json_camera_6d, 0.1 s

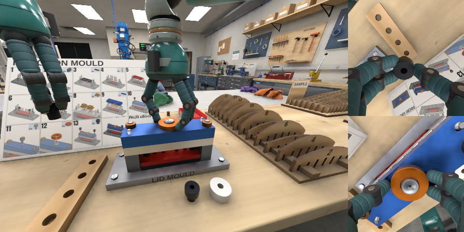R -15 7 264, 0 93 37, 88 17 -44, 46, tips 0 -29 145, 12 34 146, -12 34 146. L -218 -26 201, -1 93 37, -83 -21 51, 16, tips 0 16 145, 12 -17 145, -12 -17 146. Base. Head 7 22. Camera 1080, 0 -93 -37
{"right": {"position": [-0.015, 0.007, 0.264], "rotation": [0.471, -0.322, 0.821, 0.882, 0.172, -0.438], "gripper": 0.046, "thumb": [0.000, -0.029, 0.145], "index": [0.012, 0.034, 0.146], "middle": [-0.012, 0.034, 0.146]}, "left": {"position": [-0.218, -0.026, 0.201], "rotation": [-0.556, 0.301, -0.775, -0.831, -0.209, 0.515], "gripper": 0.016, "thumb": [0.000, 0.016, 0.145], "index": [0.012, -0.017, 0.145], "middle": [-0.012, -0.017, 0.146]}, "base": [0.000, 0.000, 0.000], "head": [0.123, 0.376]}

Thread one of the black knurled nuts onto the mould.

{"right": {"position": [-0.015, 0.009, 0.265], "rotation": [0.471, -0.321, 0.822, 0.882, 0.173, -0.438], "gripper": 0.067, "thumb": [0.000, -0.043, 0.145], "index": [0.012, 0.042, 0.146], "middle": [-0.012, 0.044, 0.146]}, "left": {"position": [-0.218, -0.026, 0.202], "rotation": [-0.556, 0.301, -0.775, -0.831, -0.209, 0.515], "gripper": 0.001, "thumb": [0.000, -0.005, 0.136], "index": [0.012, -0.001, 0.139], "middle": [-0.012, 0.002, 0.138]}, "base": [0.000, 0.000, 0.000], "head": [0.121, 0.376]}
